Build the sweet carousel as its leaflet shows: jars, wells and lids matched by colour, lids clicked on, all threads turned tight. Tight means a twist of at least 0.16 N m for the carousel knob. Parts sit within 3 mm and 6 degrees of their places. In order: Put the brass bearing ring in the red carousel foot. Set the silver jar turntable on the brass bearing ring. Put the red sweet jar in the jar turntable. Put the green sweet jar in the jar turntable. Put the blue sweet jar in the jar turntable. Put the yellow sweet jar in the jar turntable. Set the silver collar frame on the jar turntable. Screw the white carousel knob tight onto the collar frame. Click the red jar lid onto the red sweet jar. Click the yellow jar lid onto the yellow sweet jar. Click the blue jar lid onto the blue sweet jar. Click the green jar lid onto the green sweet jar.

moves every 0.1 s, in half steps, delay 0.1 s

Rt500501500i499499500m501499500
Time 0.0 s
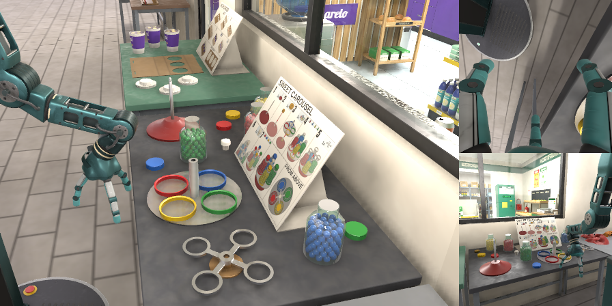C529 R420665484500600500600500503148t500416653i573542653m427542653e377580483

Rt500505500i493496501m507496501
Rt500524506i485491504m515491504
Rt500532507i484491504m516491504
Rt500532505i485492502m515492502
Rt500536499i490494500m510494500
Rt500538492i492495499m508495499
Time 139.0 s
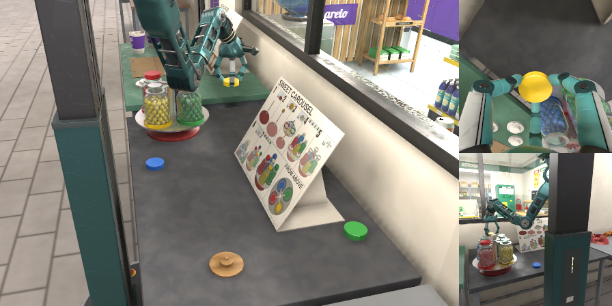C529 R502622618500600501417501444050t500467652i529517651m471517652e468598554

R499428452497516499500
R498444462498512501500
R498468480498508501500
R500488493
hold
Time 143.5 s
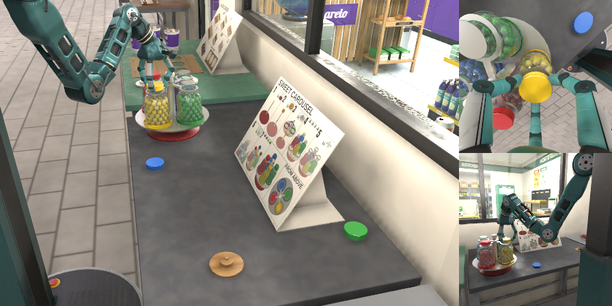C529 R438618589500600501411501455050t500467651i529516651m471517652e399600533

R501500502i462479477m539474474
R500496500m539474474
R500490500m539474474
Rm539474474
R500490500m539474473
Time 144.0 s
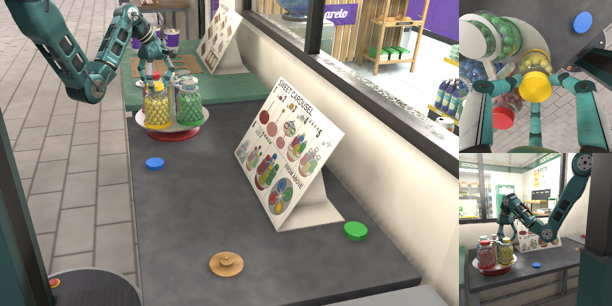C529 R438618589500600500411500455050t500467651i529516651m471517652e400600534

Rm539474473
Rm539474473
Rt500531485i463480478m538475475
R500498500t500516495i481489493m520486492
R499502498t500499500i500500501m500500501
R499504498i501500500m499500500
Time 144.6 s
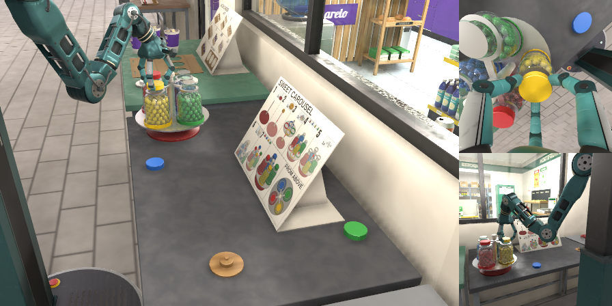C529 R438617589500600500411500455050t500467651i529517652m471517652e400600534

R499500498500502500500t500499500i501501500m499501500
R499484496t500499499i501501499m499501499
R500456490t500498499i502501499m498501499
R496448466500502500500t500491500i508505500m492505500
R491468431500506500500t500485501i513507501m487507500
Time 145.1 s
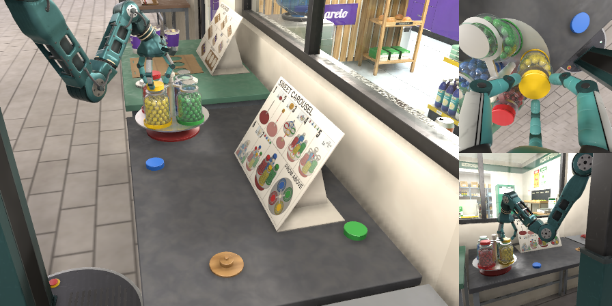C529 R438614589500600500410500456057t500463651i531518652m468519652e401599535

R490504408498512501500t500488501
R493534405498516501500
R497560415498520501500i503502500
R501574424499522498500
R507580432499522498500
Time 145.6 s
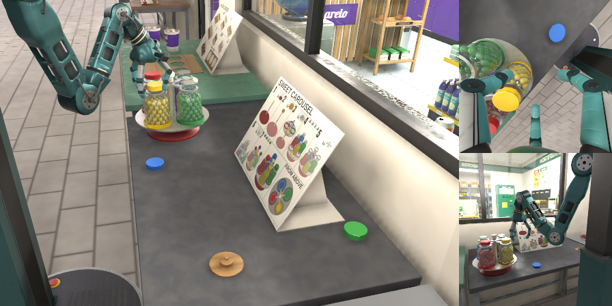C529 R437616568499600501406500466085t500449652i543525653m456526652e396605522

R510584437500524500500
R511586439500524500500
R513588442499526498500
R515588444499526498500
R514590447500526500500
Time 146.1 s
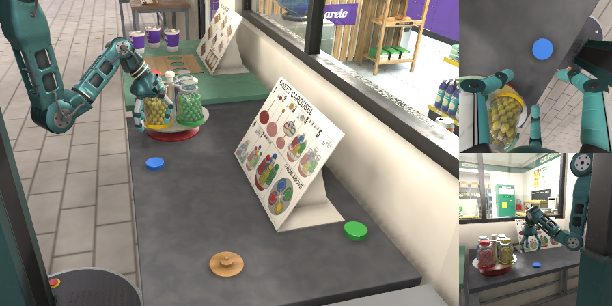C529 R439638552500600500401500487085t500449652i544525653m455526652e385608502

R512580450500522500500
R510564462499518498500
R506540474499512498500
hold
hold
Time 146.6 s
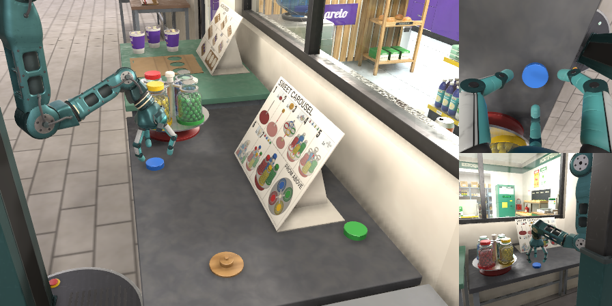C529 R443656541500600500400500505085t500449652i544525653m455526652e379608496

hold
R500504500t500501500m501500500
R500522500t500505500i496498500m504497500
R501542502
R501546502t500505500i496498500m504497500
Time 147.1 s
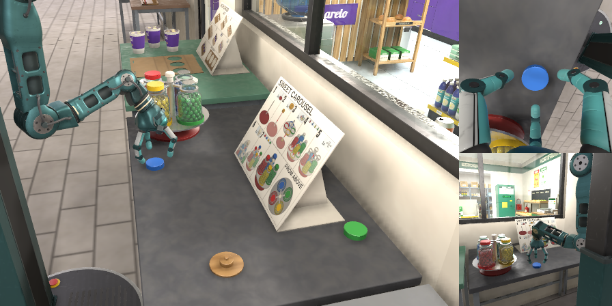C529 R443658540500600500400500505084t500450652i544525653m456525652e378608495

R501536502t500503500i496498500m504498500
R500520500t500514497i482490495m518490496
Rt500504500i495497499m504498500
Rt500498501i502501501m498501501
Ri508505502m492505502
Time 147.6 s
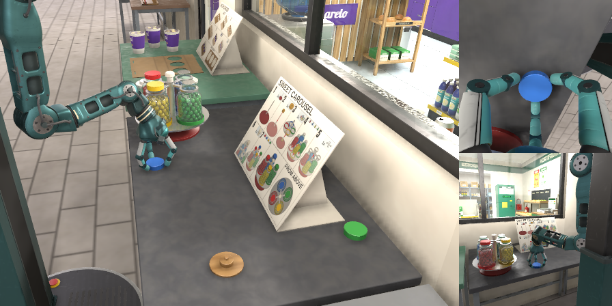C529 R443665541500600500400500505056t500462651i531518650m469518650e378608495

hold
Rt500504500i497498500m503498500
Rt500506500
hold
Rt500506500i496497500m504498500
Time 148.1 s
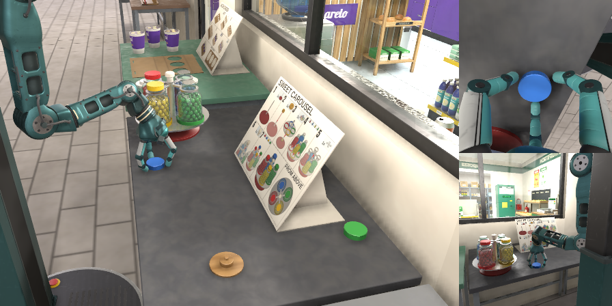C529 R443665541500600500400500505065t500460653i535520653m464521652e378608495

Rt500506500i496497500m504498500
Rt500506500i496497500m504498500
Rt500506500i496497500m504498500
Rt500507498i491495498m508495498
Rt500520492i475486489m525486489
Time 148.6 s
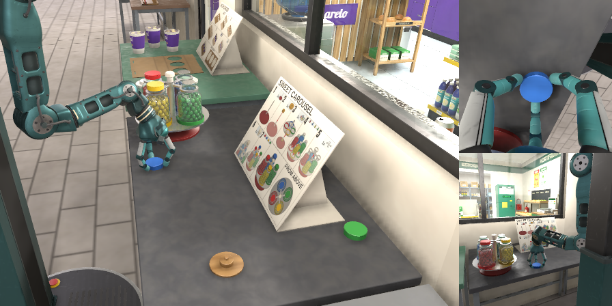C529 R443665541500600500400500505054t500467653i531518653m468518653e378608495

Rt500532484i462478477m538478477
R503494501t500534482i459476473m541477474
R508464509500498500500m540477475
R517430517500494500500t500532483
R527406528500488500500
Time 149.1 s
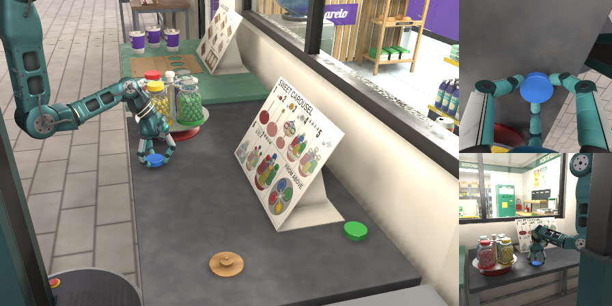C529 R444661542500600500400500504050t500469652i530517652m470517652e379608496

R533398538500486500500t500531484
R537396543500484500500
R536398545500484500500
R535398547500482500500
R535398551498482501500
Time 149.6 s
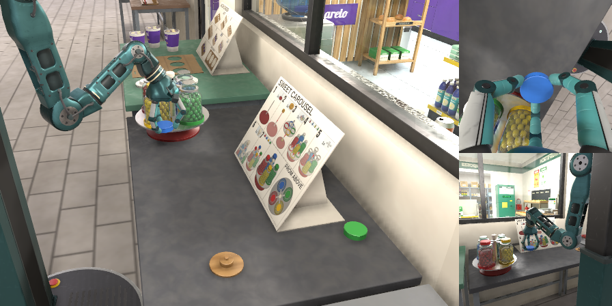C529 R452635552501600500400501491050t500469651i530517652m470517652e391608507

R534402557498482501500
R533408565501482502500
R527416574501480502500
R522424585500478500500
R511438597500478500500
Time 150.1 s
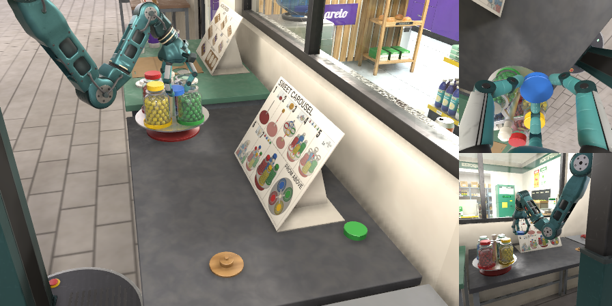C529 R460611569500600500403500474050t500469651i530517652m470517652e409600527

R502450605500480500500i459478474m541478475
R496466610500480500500i459478474m541478475
R492478615502480499500i459478474m541478475
R488494616503478501500i459478474m541478475
R483504616503478501500i459478474m541478475
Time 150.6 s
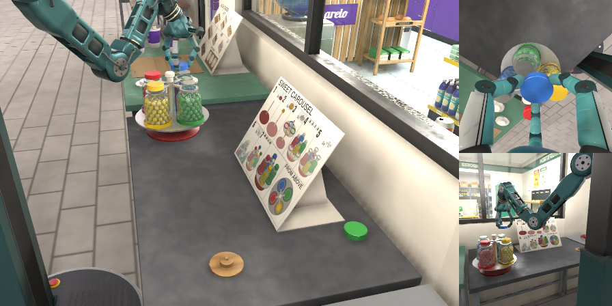C529 R459601596500600499410500456050t500469651i530517652m470517652e416587546

R482514615502480499500i459478474m541478475
R482518612502482499500i458478474m541479475
R484520596503484501500i458478474m541479475
R486518575504486499500t500531485i458478473m541479475
R492512542i458478473m541479475
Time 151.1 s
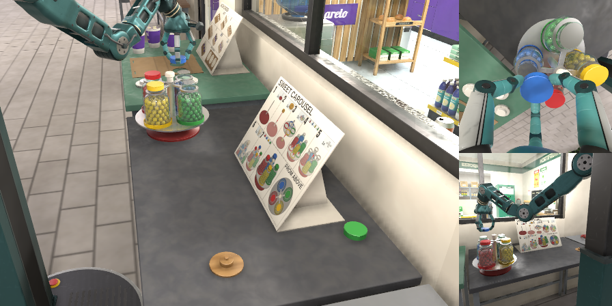C529 R454604624499600499419499442050t500469651i530517652m470517652e414576560

Ri458478473m541479475
Ri458478474m541479475
R502502499i458478474m541479475
Ri458479473m541479475
Ri458479473m541479475
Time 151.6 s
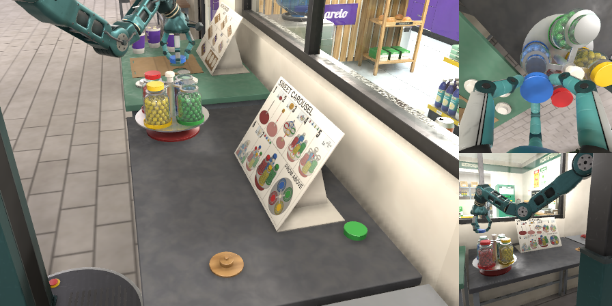C529 R454605627500600501420500440050t500469652i530517652m470517652e413574562

R502504499i458479473m542479475
R517520493i458479474m542479475
R530540487i458479474m542479475
R530550487i458479473m542479475
R522546492i458479473m542480475
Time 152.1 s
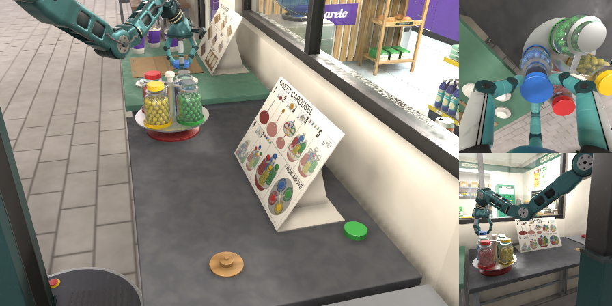C529 R458611626500600500420500440050t500469652i530517652m470517652e415575560

R511534498500500500500i458479473m542480475
R502526499i458479473m542480475
R499528498i458479474m542480476
R502528499i458480474m542480475
Ri458480474m542480475
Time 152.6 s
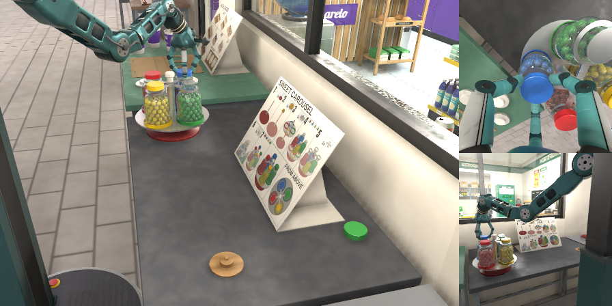C529 R459618625500600501420500440050t500470652i530517651m470518652e415577559

R502514499i458480474m542480475
R503506501i458480474m542480475
R503500501i458480474m542480475
R502494499i458480474m542480475
R500490500i458480474m542480475
